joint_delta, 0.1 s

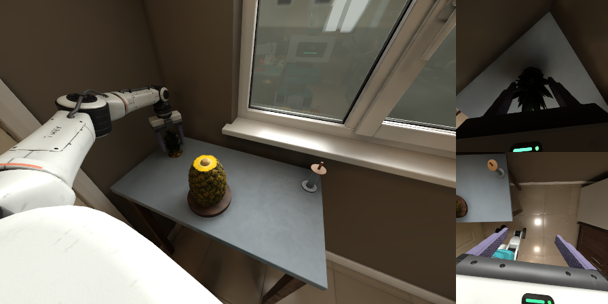R joints -21 140 47 88 -44 102 -147, 402 -282 413, 0 0 -100, 0 -100 0, 128. L joints 90 57 -107 38 103 -80 50, 507 608 53, 0 0 -100, 94 -35 -1, 86. Torso joints 395. Base. Head 33 40. Camera 142 46 524, 65 41 -64, 54 -84 0

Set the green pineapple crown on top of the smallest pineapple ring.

R500500500501500500500500 L508505500512495495507497
